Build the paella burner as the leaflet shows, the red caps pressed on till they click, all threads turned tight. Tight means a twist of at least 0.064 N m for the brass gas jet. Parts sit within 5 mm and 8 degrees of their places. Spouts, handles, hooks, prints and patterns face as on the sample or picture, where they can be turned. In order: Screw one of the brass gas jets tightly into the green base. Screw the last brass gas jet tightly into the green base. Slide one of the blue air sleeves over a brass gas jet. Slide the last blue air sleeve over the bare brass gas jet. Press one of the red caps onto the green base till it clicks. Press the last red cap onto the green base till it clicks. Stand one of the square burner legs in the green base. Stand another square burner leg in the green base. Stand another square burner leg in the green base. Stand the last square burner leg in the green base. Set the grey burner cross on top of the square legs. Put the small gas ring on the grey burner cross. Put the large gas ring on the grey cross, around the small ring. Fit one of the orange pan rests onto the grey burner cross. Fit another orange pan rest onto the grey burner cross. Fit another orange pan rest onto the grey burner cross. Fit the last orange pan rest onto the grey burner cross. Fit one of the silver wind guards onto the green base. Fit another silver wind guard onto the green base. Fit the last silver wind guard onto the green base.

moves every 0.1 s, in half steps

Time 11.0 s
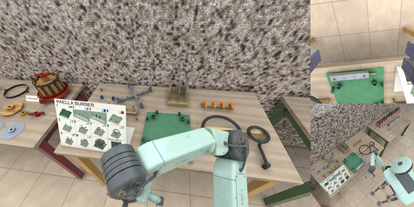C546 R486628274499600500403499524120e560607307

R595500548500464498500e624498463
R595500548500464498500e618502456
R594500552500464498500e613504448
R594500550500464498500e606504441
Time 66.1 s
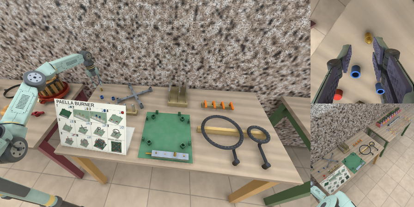C546 R377679482503600495582500557034e333611404

R523526521516492512500
hold
hold
hold
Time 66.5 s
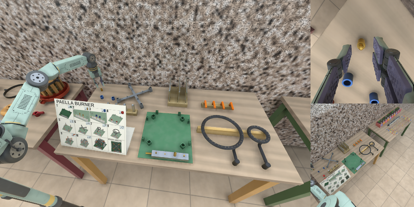C546 R378680484500600500581500559034e337611404

R502502498
R501512494
R501524492502500500500e476508503
R501540494e473524508
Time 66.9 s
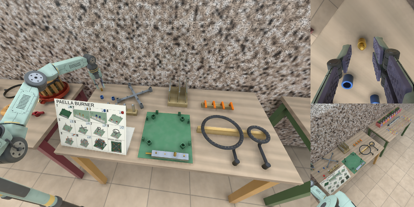C546 R378684483500600500581500558034e335611405

R500548498500500500466e481532509
R500540500e491526505
R500524500
R500512500
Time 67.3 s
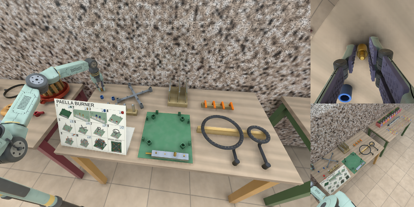C546 R378691483500600500581500558021e332617406

hold
R500500500
hold
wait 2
R500486500
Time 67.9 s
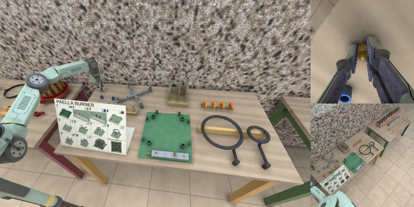C546 R378691483500600500581500558014e332617406

R504472497
R516460488
R537460473
R559462457e505476493
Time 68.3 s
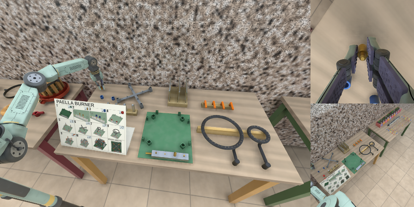C546 R382684480500600500581500558014e333613405

R579464445e509478491
R584468440e517480492
R588468437e523486495
R586468437e527488494
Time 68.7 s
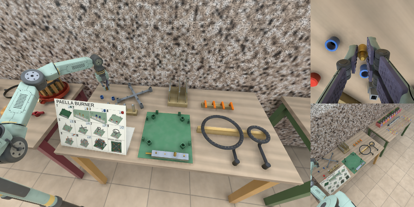C546 R397678470500600501581500558014e336608403

R586468438e530494496
R586468437e534498497
R586470438e542498496
R588470437e546504496
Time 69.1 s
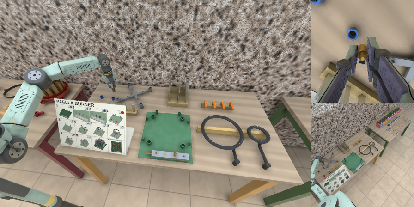C546 R418670454500600500581500558014e344607403

R586468439e549502491
R586470438
R586472436
R583476432
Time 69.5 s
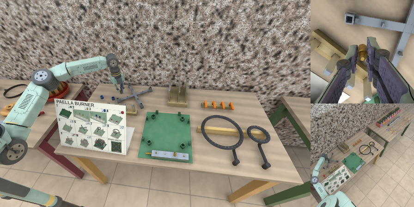C546 R434665443500600500581500559014e356606400

R581480430500500498500
R580486424
R580492420
R576496419
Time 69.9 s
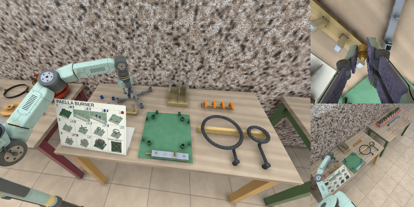C546 R451661427500600500581500558014e368605396

R575500417
R571504415
R569508414
R563510413
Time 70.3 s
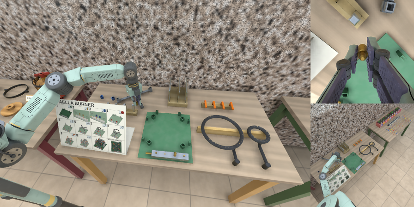C546 R468661407500600500581500558014e380606389

R562514409
R559516405
R557518405
R553520406
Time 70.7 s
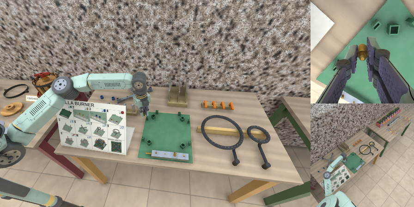C546 R481665387500600500581500558014e391607382

R552522408
R553522406
R553522406
R553520406
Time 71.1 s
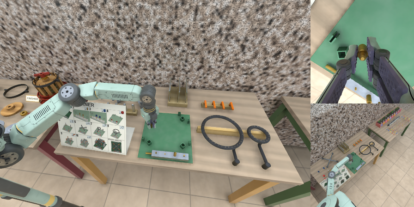C546 R492669367500600500581500558014e402611372

R553522404
R553522404
R553522404
R550520412
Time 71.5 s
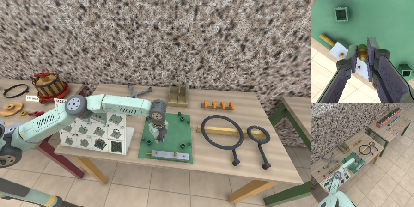C546 R504674347500600500581500558014e414616356

R544518423
R531520445
R516520473
R507512493
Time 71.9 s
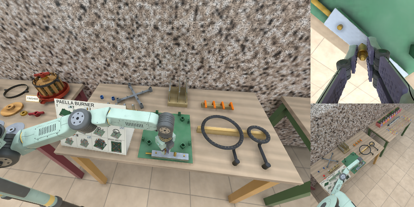C546 R510678335500600500581500558014e420622343

hold
hold
hold
R498510498
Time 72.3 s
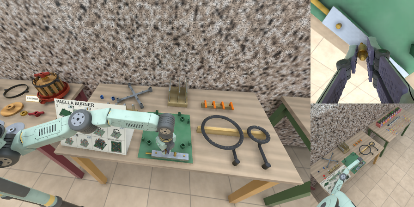C546 R511679335500600500581499558014e420622343

R498522498
R498526498
R500520500498506502500
R500510502500544500500
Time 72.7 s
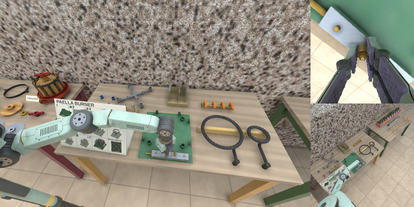C546 R510683335500600500584501555014e420624344

R500506500500586500500
R500506500500608500500
R500506500500610500500
R500506500500610500500
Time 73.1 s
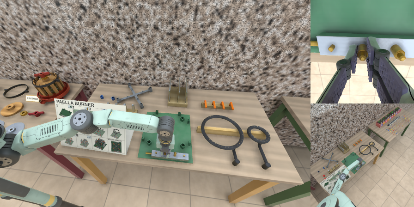C546 R510683335500600500598500482014e420625344

R502506500500612500500
R502506500500612500500
R502506500500612500500
R502504500500610500500
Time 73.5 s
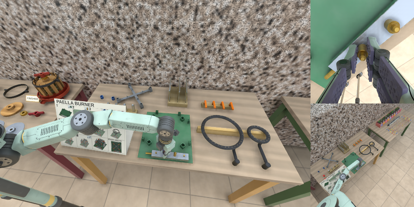C546 R510683335499600500555501417014e421626344

R502504498500612500500
R502504498500612500500
R502504498500612500500
R502504498498610500500
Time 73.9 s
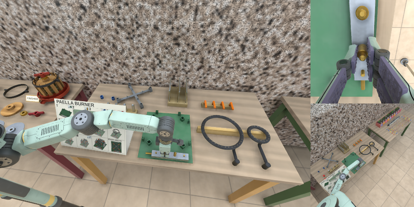C546 R510683335500600501478501402014e421626344

R502504498498610500500
R502504498500612500500
R500504498500610500500
R499504496498612500500
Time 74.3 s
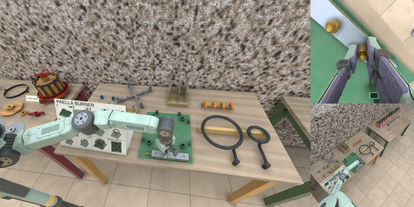C546 R510683335500600501420501439014e421627345

R499504496498612500500
R499504496500612500500
R499504496500612500500
R499504496500612502500
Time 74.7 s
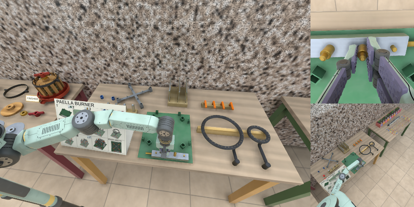C546 R510683335501600500403501525014e420627346

R500504498500614502500
R500504498500614500500
R498504498500610500500
R500504498500610502500
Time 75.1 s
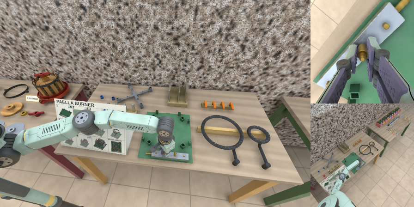C546 R510683335501600500452500587014e420628346

R500504498500604502500
R500504498500568500500
hold
hold
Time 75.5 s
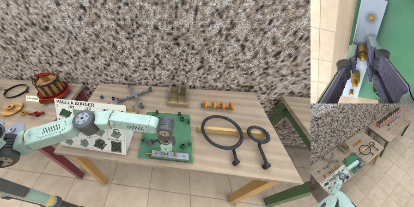C546 R510683335501600500489500599014e420628346

hold
R500504500500494502510
R500504500500480502509
R500504498500442500500
R498502500500406500500
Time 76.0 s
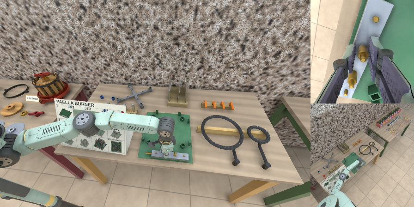C546 R510684335500600500469500595023e421628345

R498500502500392500500
R500500500500388500500
R502498500500386500500
R502498500500386500500
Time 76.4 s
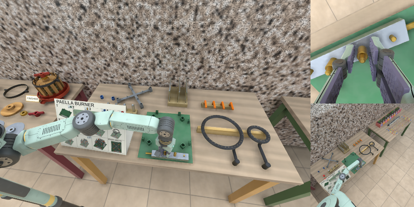C546 R510684335500600500410500543023e421628345

R500500500500388500500
R500500500500386498500
R500500500500386498500e497488506
R500500500500388500500
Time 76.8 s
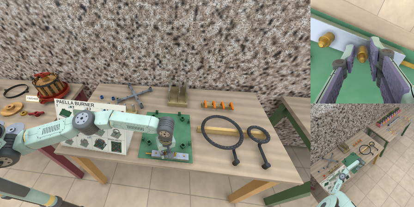C546 R510684335501600500407501462023e420627345

R500500498500390500500
R500500500500388500500
R498500502500386500500
R500500500500386500500
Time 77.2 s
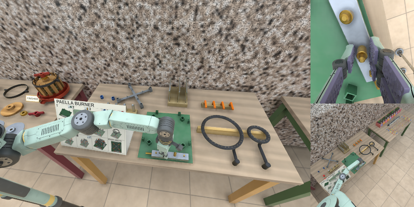C546 R510684335500600501464500407023e420626345

R500500500500388500500
R500500500500388500500
R500500500500388500500
R500500500500384500500
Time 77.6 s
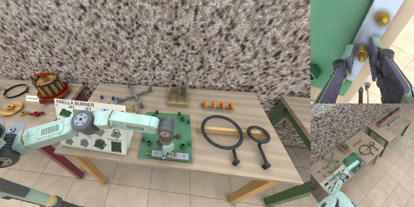C546 R510684335500600500545501411023e421626344

R500500500500388500500
R500500500500390500500
R500500498500390500500
R500500500500386500500
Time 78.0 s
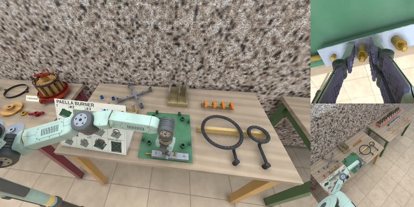C546 R510684335499600500596501471023e421625344

R500500500500384500500
R500500500500396500477
R500500500500442500500
R500500500500496500500
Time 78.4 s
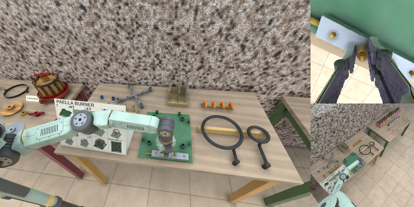C546 R510684335500600500592500538016e421625344

R500500500500554500500
R500500500500592500500
R500500500500610500500
R500500500500614500500
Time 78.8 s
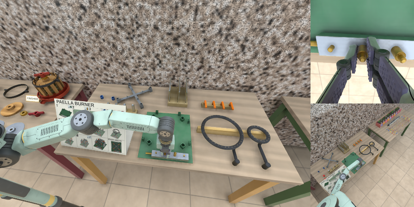C546 R510684335499600500598501483014e421625344

R500500500500612500500
R502500498500614500500
R502500498500612500500
R502500498500612500500
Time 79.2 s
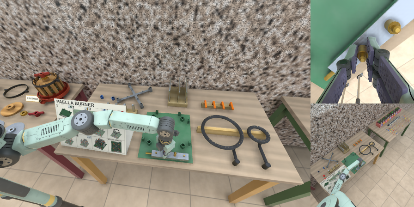C546 R510684335500600501555501416013e421626344

R502500498500614500500
R500500498498612500500
R500500498498614500500
R500500498500612500500
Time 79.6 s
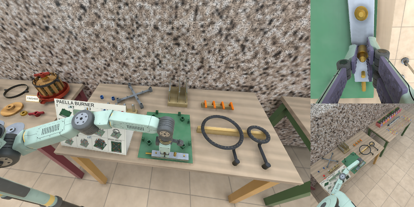C546 R510684335500600500475500403013e420627345

R500500498500612500500
R500500498500612500500
R499500496500616500500
R499500496500614500500
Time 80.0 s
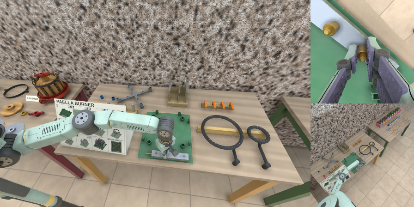C546 R510684335500600500417501444013e420627346

R499500496500614500500
R500500498500614500500
R500500498500612500500
R500500498500612500500
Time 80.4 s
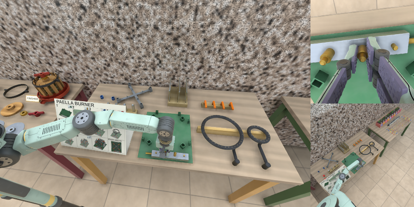C546 R510684335501600500406501534013e420628346

R500500498500612500500
R500500498500612500500
R500500498500612500500
R500500498502604500510
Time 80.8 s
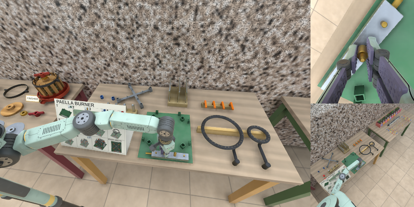C546 R510684335500600499461501592013e421628345

R500500498500558500500
R500500500500504500500
R500500502500448500500
R500500502500408500500
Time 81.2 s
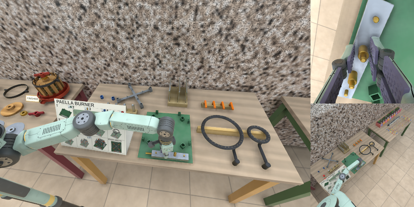C546 R510684335500600500478500598024e421628345

R500500500500390500500
R500500500500388500500
R500500500500386500500
R500500500500388500500e498488498
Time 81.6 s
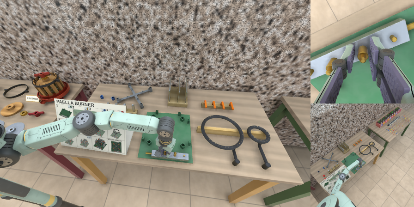C546 R510684335500600500410500543024e421628345

R500500500500388500500
R500498500500386500500
R500500500500386500500
R500500500500386500500
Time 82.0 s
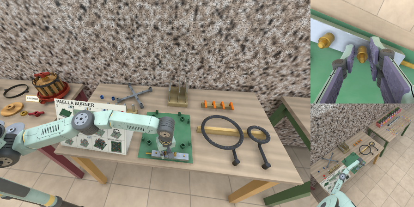C546 R510684335500600500407500463024e421626344

R498500500500388500500
R500500502500386500500
R500500502500388500500
R500500498500388500500
